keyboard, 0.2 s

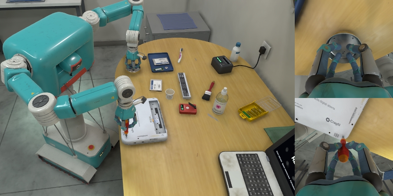R -68 799 657, 0 100 -2, -20 -2 -98, 17, tips 0 -16 122, 14 0 122, 0 14 122, -16 0 122. L -64 899 1207, 0 100 0, 16 0 -99, 22, tips 0 17 123, 18 0 123, 0 -18 123, -18 0 123. Base. Camera 1674, 2 69 72, 100 -3 0

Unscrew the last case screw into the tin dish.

R> a1 w1 q25 x15 thumb 0 2 -4 index -2 0 -5 middle 0 -1 -1 ring 2 -1 -5 L> x1
